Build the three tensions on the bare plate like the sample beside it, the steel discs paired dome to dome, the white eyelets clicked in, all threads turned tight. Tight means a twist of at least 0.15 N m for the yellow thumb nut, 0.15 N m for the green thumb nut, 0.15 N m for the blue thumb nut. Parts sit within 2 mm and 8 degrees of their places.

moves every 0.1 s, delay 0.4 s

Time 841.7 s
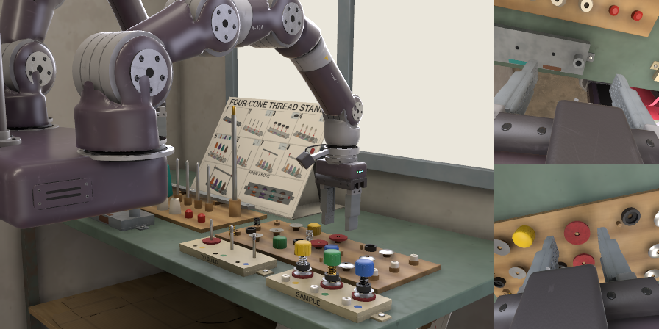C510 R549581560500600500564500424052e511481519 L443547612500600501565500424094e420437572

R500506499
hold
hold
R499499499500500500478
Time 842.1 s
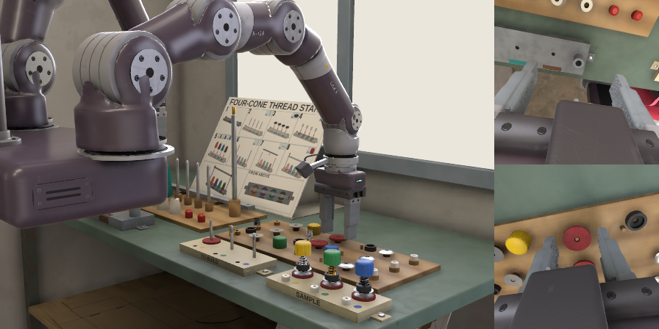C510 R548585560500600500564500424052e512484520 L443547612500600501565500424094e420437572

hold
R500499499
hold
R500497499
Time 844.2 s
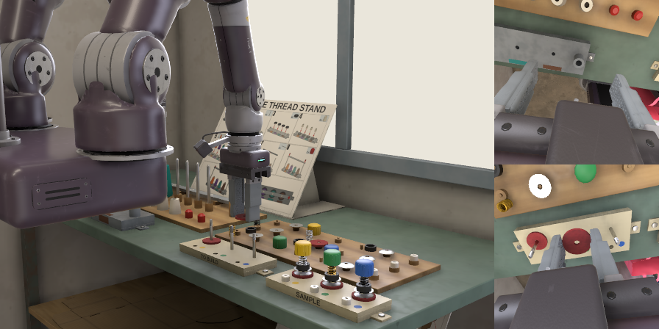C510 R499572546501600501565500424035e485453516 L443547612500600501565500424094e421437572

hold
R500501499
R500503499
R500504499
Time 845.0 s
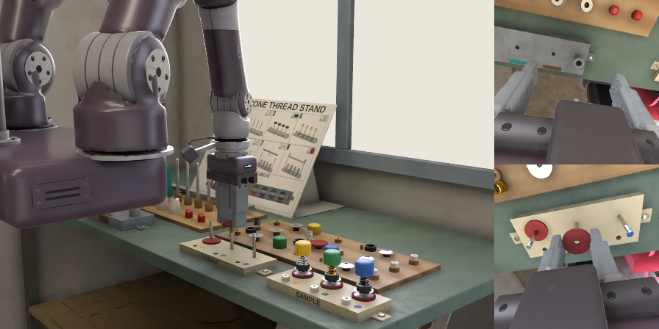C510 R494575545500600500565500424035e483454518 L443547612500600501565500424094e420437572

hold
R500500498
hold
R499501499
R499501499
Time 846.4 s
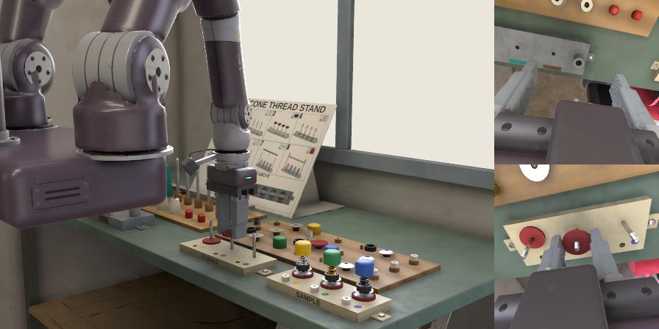C510 R494580545500600500565500424035e484459520 L443547612500600501565500424094e421437572

R500499498500500500500
R500499499
R500498499
R500493499
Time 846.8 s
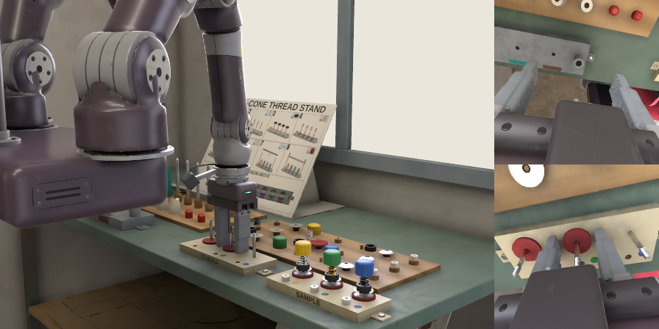C510 R495587545500600500565500424049e485464523 L443547612500600501565500424094e420437572

R503487499500501500500
R516483501500504500500
R531484504500508500500
R544488506500512500500
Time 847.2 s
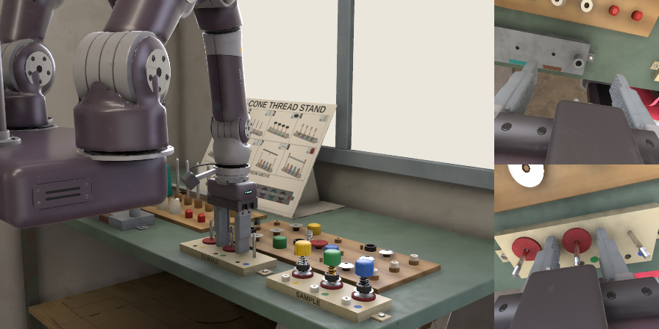C510 R495587545500600500565500424049e485464523 L443547613500600501565500424094e420437572

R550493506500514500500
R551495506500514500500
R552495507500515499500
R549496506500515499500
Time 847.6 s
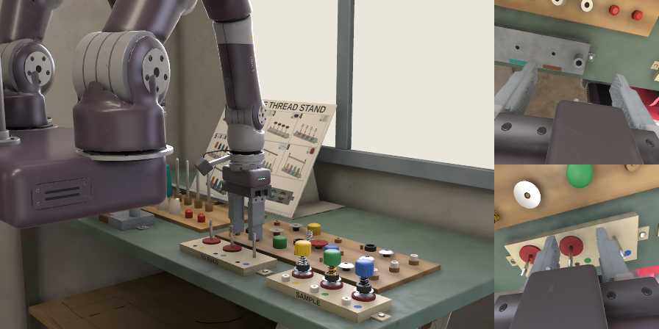C510 R501581546500600500560500420049e488460520 L443547612500600501565500424094e420437572

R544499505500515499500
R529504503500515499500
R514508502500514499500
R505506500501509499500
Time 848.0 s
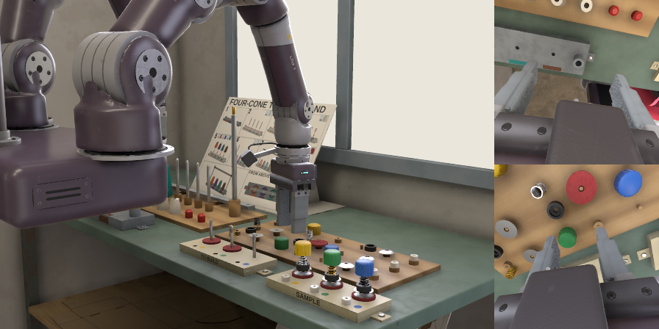C510 R526578549500600500539500408049e500464517 L443547612500600501565500424094e420437572

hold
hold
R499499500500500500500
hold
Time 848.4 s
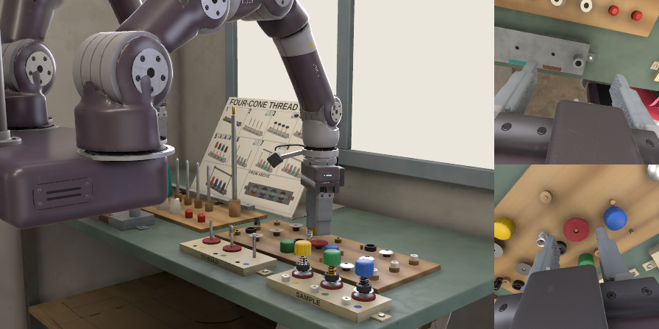C510 R537580550500600500520500402049e507470516 L443547612500600501565500424094e420437572

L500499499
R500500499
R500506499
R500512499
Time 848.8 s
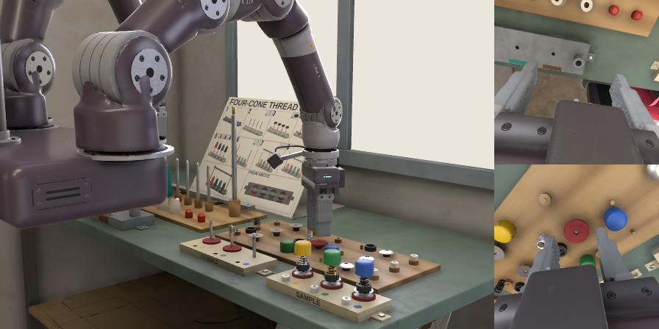C510 R537581550500600500518500402049e507470516 L443547612500600501565500424094e420437572

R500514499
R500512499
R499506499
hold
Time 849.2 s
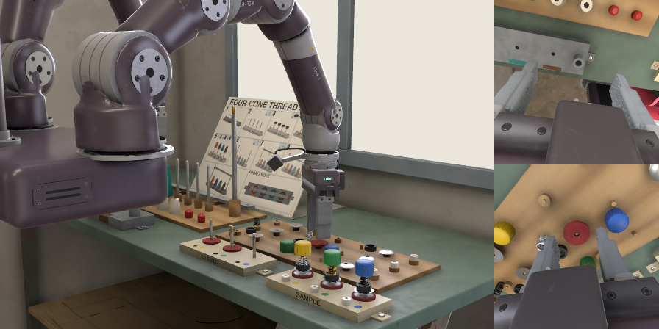C510 R537583550500600500518500402049e507471517 L443547612500600501565500424094e420437572

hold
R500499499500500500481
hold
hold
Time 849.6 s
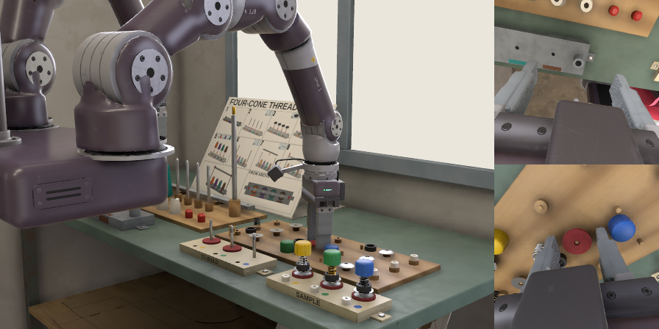C510 R537587550500600500518500402049e508475518 L443547612500600501565500424094e420437572

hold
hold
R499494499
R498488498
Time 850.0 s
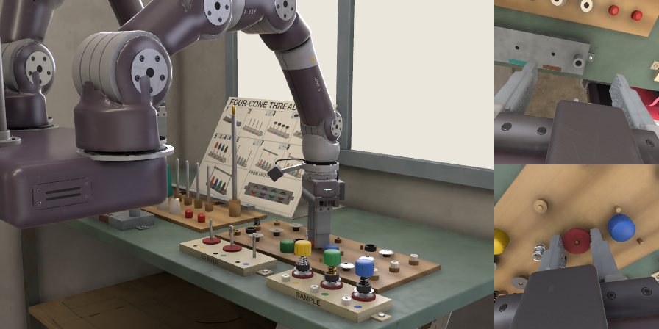C510 R537587550500600500518500402035e508475518 L443547612500600501565500424094e420437572

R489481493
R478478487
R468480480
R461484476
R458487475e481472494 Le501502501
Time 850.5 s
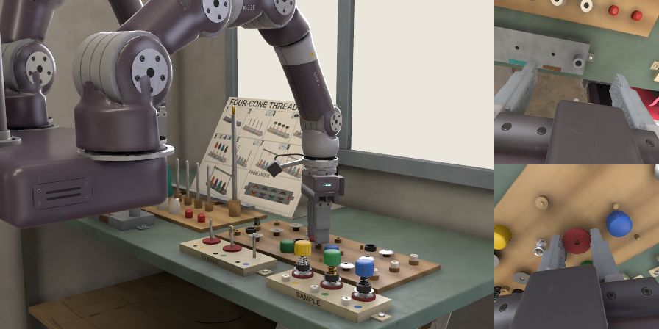C510 R537584550500600500518500402035e508473517 L443547612500600501565500424094e420437572

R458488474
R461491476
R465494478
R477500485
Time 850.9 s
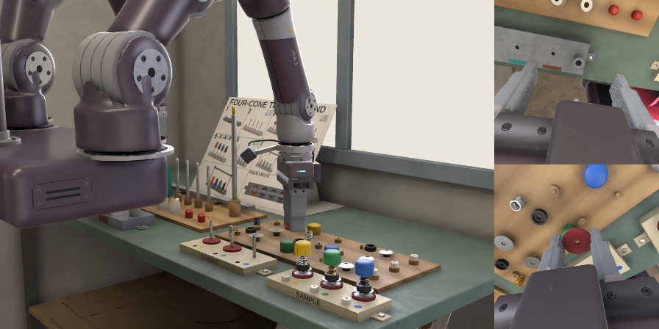C510 R522576542501600501518501402035e501460513 L443547612500600500565500424094e420437572

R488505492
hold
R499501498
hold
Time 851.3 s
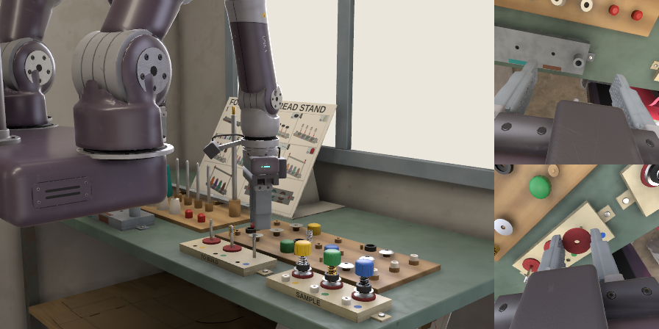C510 R507573533500600501518501402035e492451511 L443547612500600500565500424094e420437572

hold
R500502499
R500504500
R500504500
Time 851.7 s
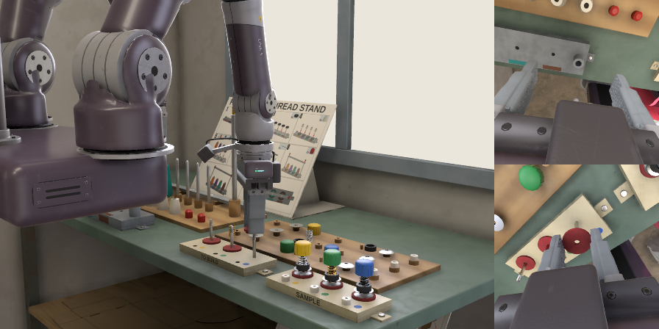C510 R505574532500600500518500402035e492452511 L443547612500600501565500424094e421437572

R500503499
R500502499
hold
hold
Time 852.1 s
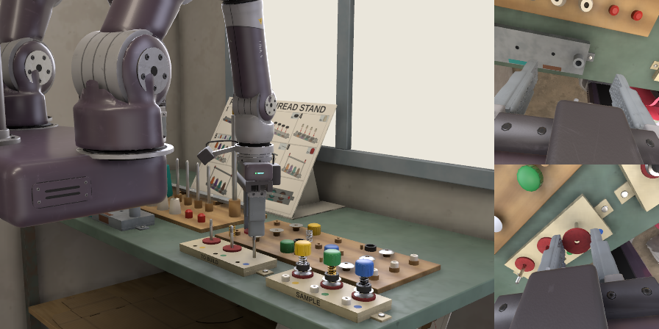C510 R505576532500600500518500402035e492452512 L443547612500600501565500424094e420437572

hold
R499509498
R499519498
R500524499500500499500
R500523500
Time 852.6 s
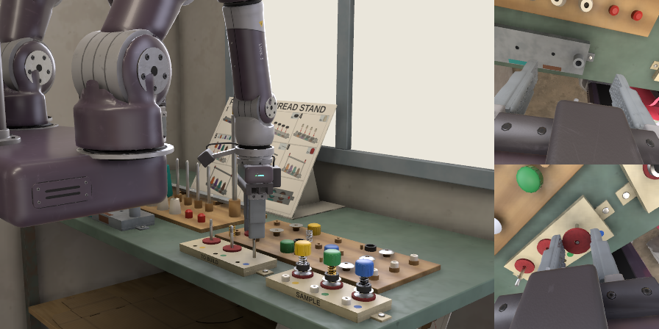C510 R505576532500600500518500402035e492453512 L443547612500600501565500424094e420437572

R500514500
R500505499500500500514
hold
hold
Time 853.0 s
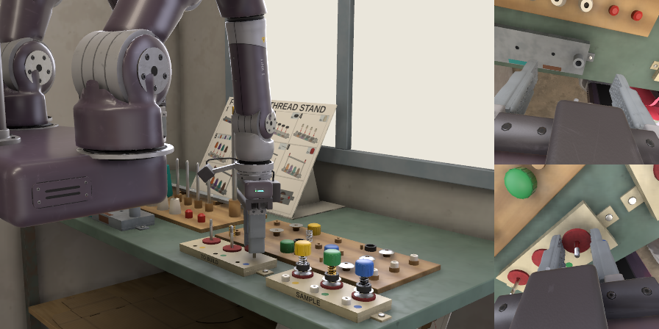C510 R505583532500600500518500402035e494459515 L443547612500600501565500424094e420437572

hold
R500498499
R500493499
R503487498501499500496
R515484494501496500500
R530484489500492500500
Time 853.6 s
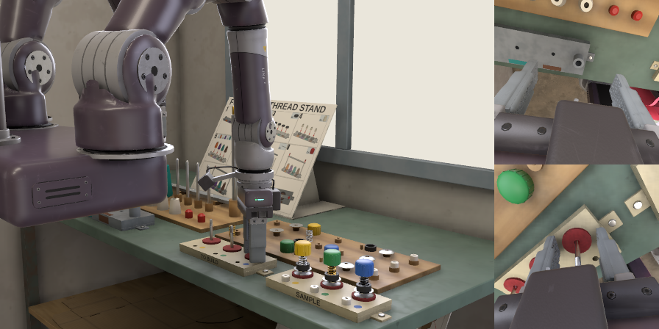C510 R505587532500600500518500402049e495463517 L443547612500600501565500424094e420437572

R542488486500488500500
R548492484500486500500
R550495482500485500500
R550495483500485499500
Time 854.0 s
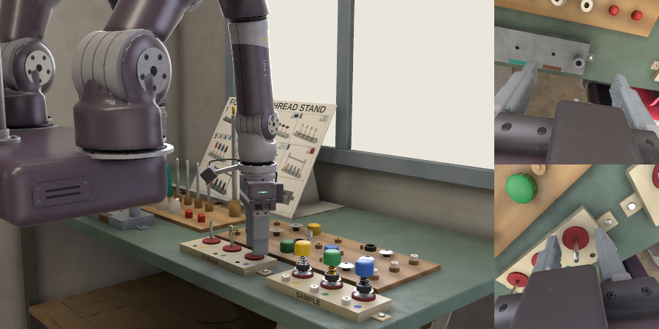C510 R508583531500600501520500402045e496459514 L443547612500600501565500424094e420437572

R547497484499485499500
R542499486499485499500
R529504490500485499500
R515507494500486499500
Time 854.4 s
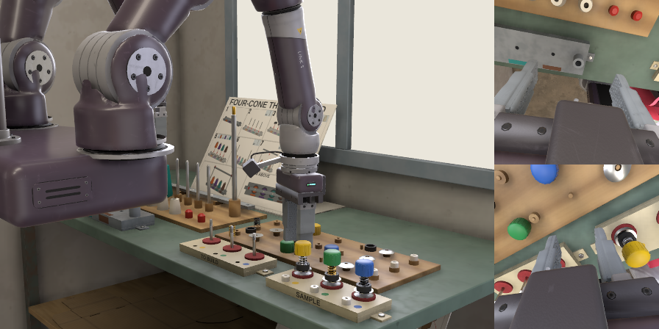C510 R528579525500600501539501408045e507458505 L443547612500600501565500424094e420437572

R505506497500491499500
hold
hold
R499499500500500500500
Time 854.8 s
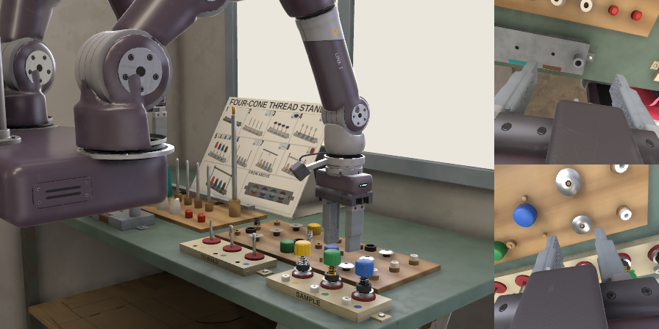C510 R545579519500600500558500419045e515461499 L443547612500600501565500424094e420437572

hold
hold
R499506499
R499512498
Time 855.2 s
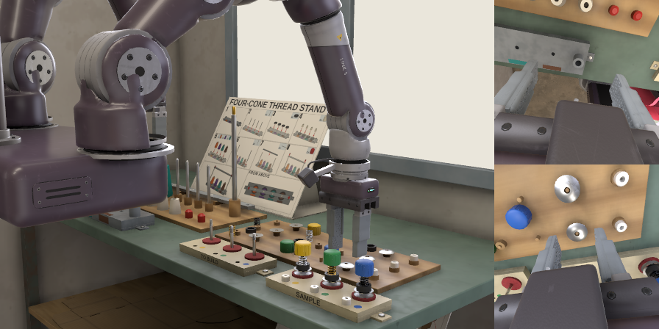C510 R546581518501600500565500424045e516463499 L443547612500600501565500424094e420437572

R499515498
R499512499500500500500
R499507499
hold
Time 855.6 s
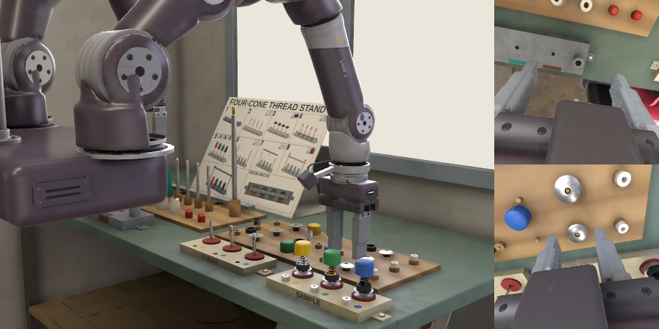C510 R546582518500600500565500424045e517464500 L443547612500600501565500424094e420437572

hold
R499499499500500500460
R499499499500500500460
R500499500500500500460
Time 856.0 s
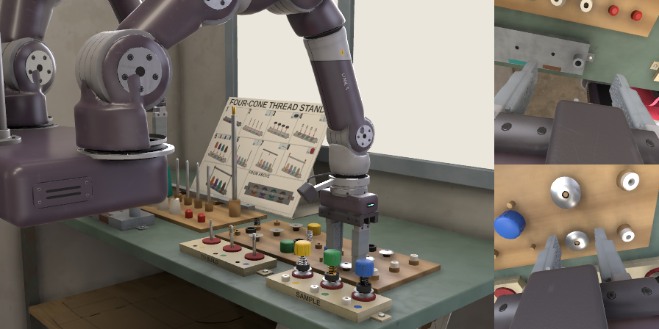C510 R546587518500600500565500424045e518468501 L443547612500600501565500424094e420437572

R500499500500500500490
R499498499500500500490
R499493499500500500490
R497487501
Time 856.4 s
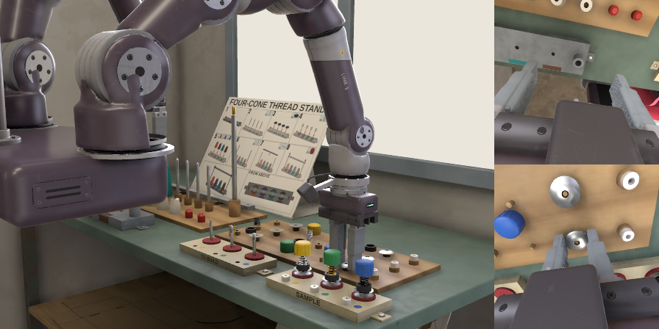C510 R546587518500600500565500424028e518468500 L443547612500600501565500424094e420437572

R487482507
R475481514
R465485521
R459490525
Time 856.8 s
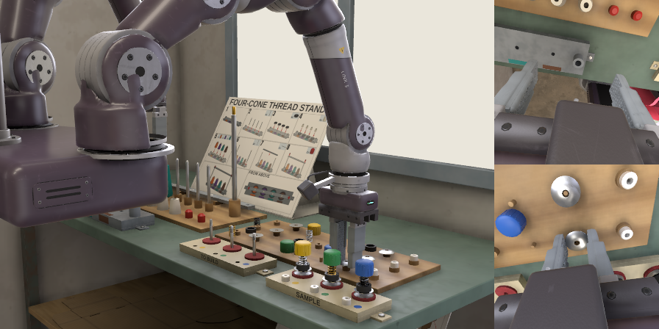C510 R546585518500600500565500424028e518467500 L443547612500600501565500424094e420437572

R456493526
R456493526
R456493526
R456493526
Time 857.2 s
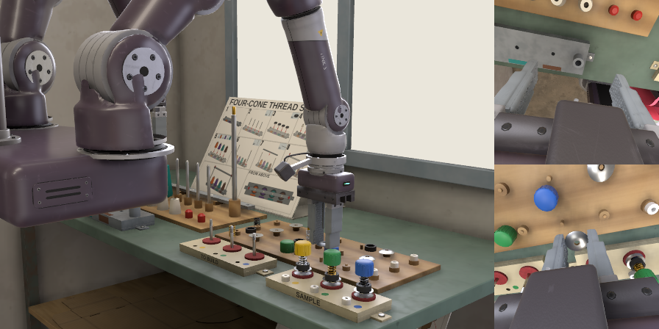C510 R535579525501600500565499424028e511460504 L443547612500600501565500424094e420437572

R456493526
R456493526
R455494526
R456494526
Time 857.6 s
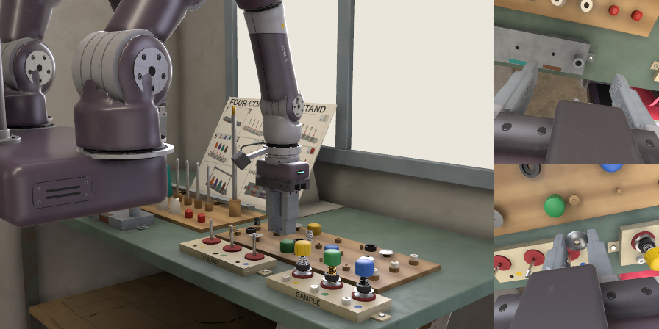C510 R516576537501600500565499424028e498456511 L443547612500600501565500424094e420437572

R459495525500500500500
R464497522
R476503514
R488507506
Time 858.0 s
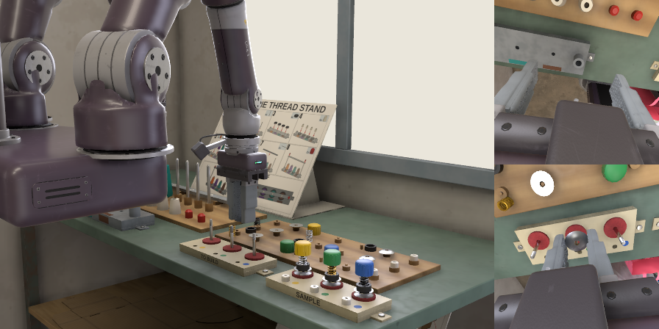C510 R497573549501600500565499424028e485455518 L443547612500600501565500424094e420437572

R496506501
hold
R500499499
hold
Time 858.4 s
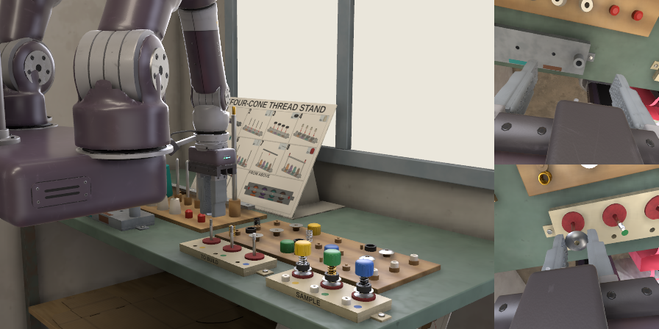C510 R484574557501600499565499424028e475456523 L443547613500600501565500424094e420437572

hold
R500501500
R500503500
R500504499
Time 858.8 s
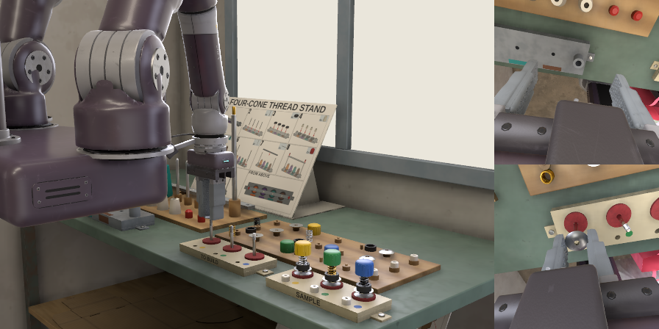C510 R484575557500600500565499424028e475457523 L443547612500600501565500424094e420437572

R499504498
hold
R500500499
hold
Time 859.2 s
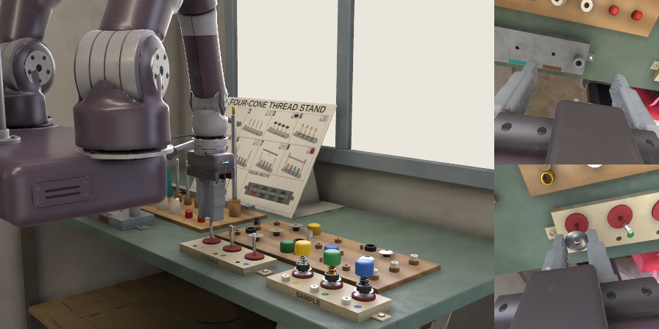C510 R484576558500600500565499424028e475457524 L443547612500600501565500424094e420437572

hold
R500508499
R500517499
R500521499
R500519499
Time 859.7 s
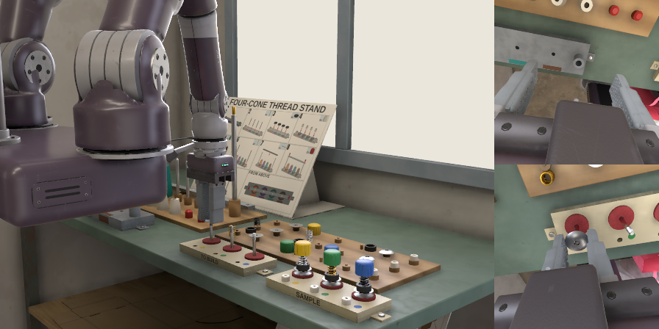C510 R484577557500600500565499424028e475458524 L443547612500600501565500424094e420437572

R500512499
R500504499501500500514
hold
hold
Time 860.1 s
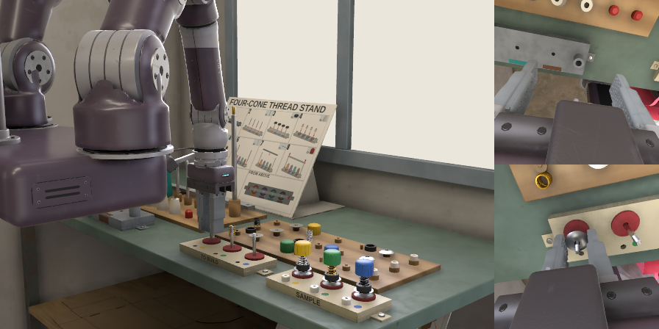C510 R484583557500600499565499424028e476463527 L443547612500600501565500424094e420437572

hold
R500498499
R500493499
R500486498
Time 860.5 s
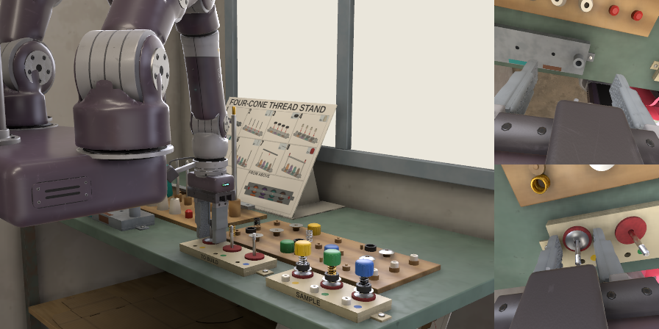C510 R484586557500600500565500424042e476466528 L443547612500600501565500424094e420437572

R502473498
R507465496500500500503
R522472490
R537485484
R546496481
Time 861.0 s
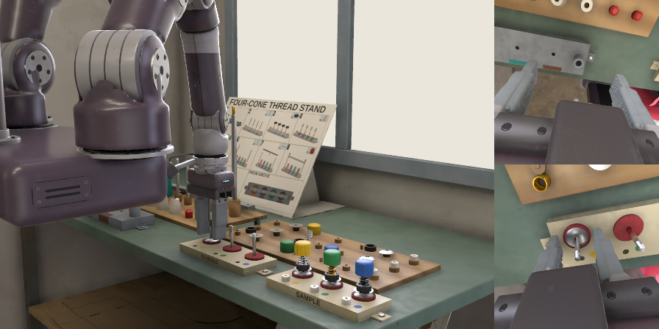C510 R484583557500600500565500424042e476463527 L443547612500600501565500424094e420437572

R549502479
R549504479
R548504479
R549503479
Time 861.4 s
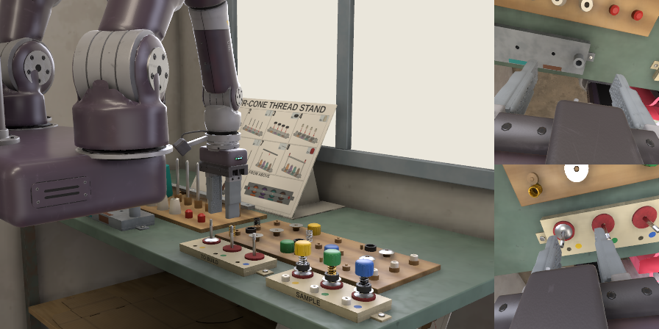C510 R490573555500600500565500424045e481455520 L443547612500600501565500424094e420437572

R549504479500500500500
R549504480
R549504480
R549504480
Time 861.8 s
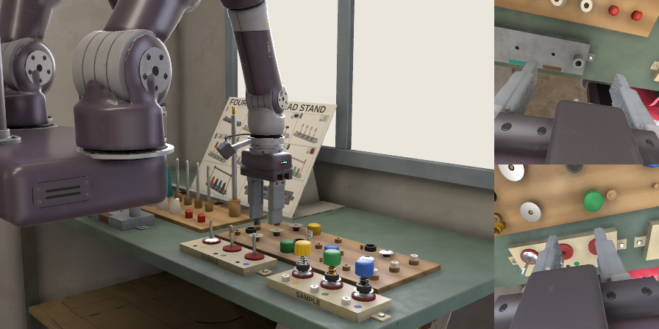C510 R513574546500600500565500424045e494457515 L443547612500600501565500424094e420437572

R548504480
R545505481
R540507483
R527509488
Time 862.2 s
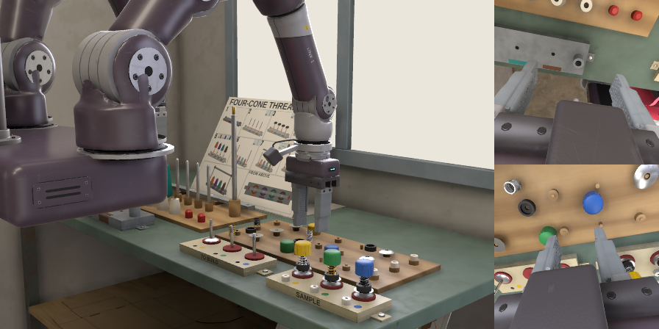C510 R534576537499600500565501424045e507461509 L443547612500600501565500424094e420437572

R513510494
R504506498
hold
hold
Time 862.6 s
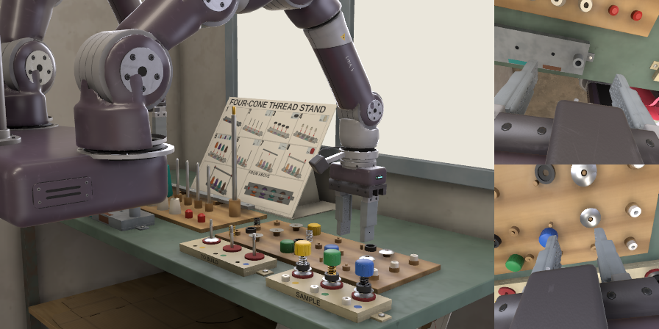C510 R553578529499600500565501424045e517467503 L443547612500600501565500424094e420437572

hold
R500506499
R500512499501500500500
R500514498
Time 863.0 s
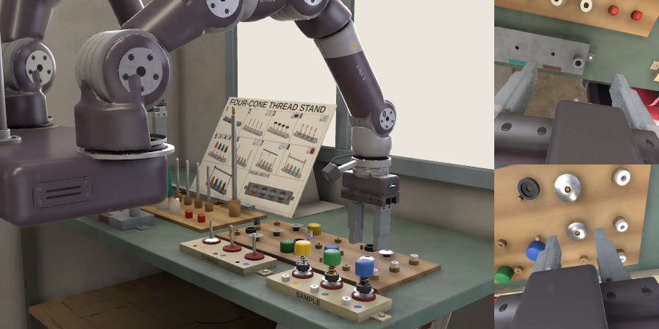C510 R557581528500600500565500424045e519470503 L443547612500600501565500424094e420437572

R499512498
R499506499
hold
hold
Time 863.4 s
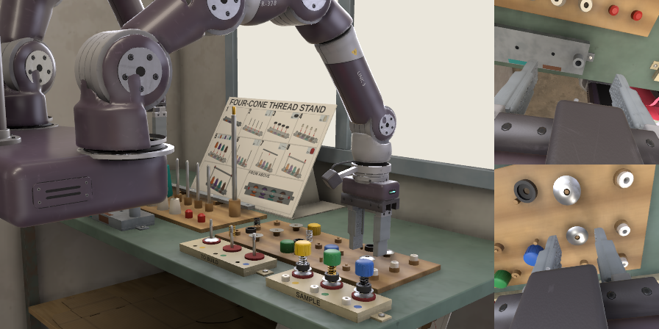C510 R557584528500600500565501424045e520472503 L443547612500600501565500424094e420437572

R499499499500500499460
R499500499500500499460
R499500500500500500460
hold
R500498499
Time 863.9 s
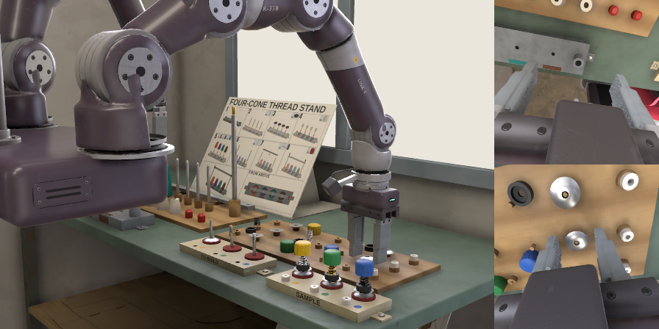C510 R557587527500600500565501424045e521475503 L443547612500600501565500424094e420437572

R500493499
R497487500
R484482503
R469480507
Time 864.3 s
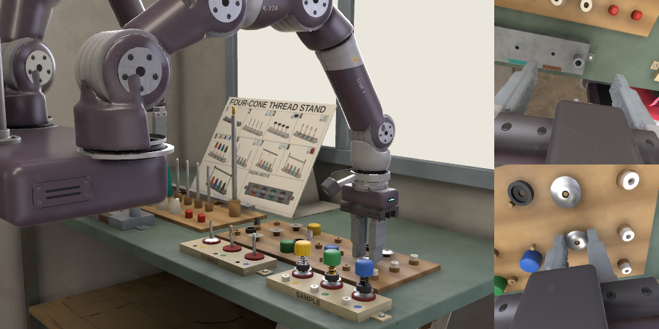C510 R557587528500600500565500424028e521475503 L443547612500600501565500424094e420437572

R458484511
R451489512
R448491513
R448492512
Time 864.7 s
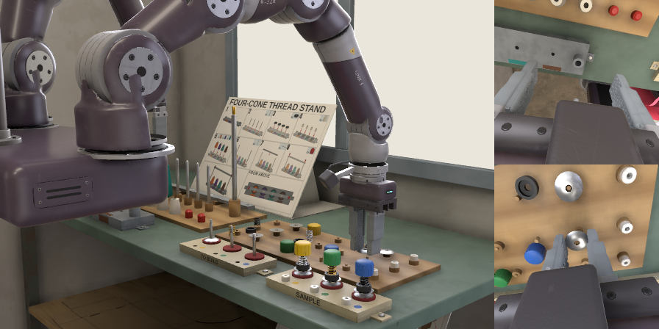C510 R555582528500600501565500424028e519470503 L444547612500600501565500424094e420437572

R448492512
R448492513
R448492513
R449492513
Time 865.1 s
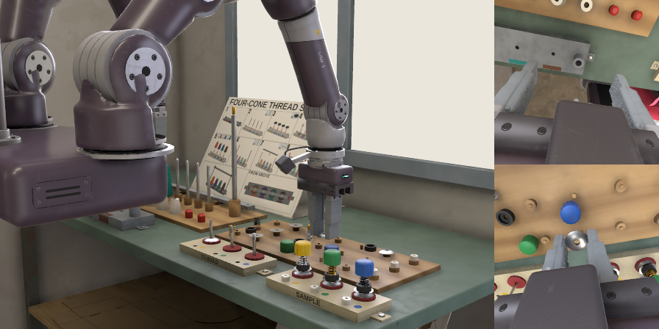C510 R535577534501600501565500424028e507461508 L443547612500600501565500424094e420437572

R452494512
R457497510500500501500
R471502506
R485506503e494503510 Le500501500
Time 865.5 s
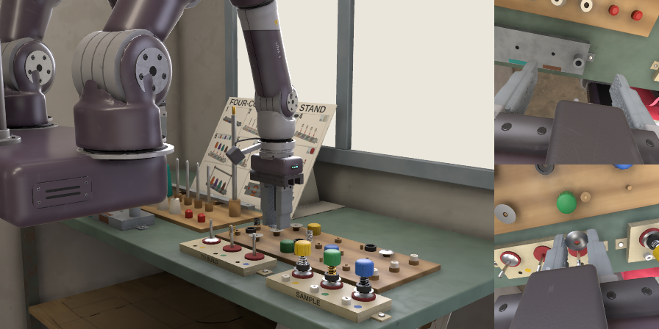C510 R516574539501600501565500424028e494455512 L443547612500600501565500424094e420437572

R494505501
R498502500500500500500
hold
hold
